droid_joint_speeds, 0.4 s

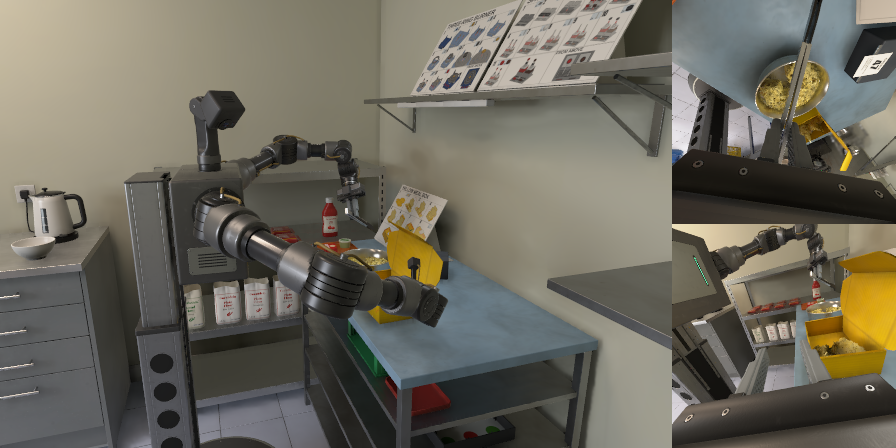R joints 76 62 -100 94 -12 66 -125, 475 -243 1023, -19 98 -10, 98 19 1, 44. L joints 113 48 -119 69 -71 51 -17, 578 385 1066, -3 -56 -83, 73 -58 36, 11. Torso joints 745. Base. Camera 99 -1309 1479, 23 94 -25, 97 -24 -1

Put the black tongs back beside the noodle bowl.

[0.00, 0.00, 0.00, 0.00, 0.00, 0.00, 0.00, 0.60, 0.03, 0.02, -0.24, 0.72, 0.21, -1.25, -0.50, 0.95, 0.000, 0.000, 0.000, 0.000]
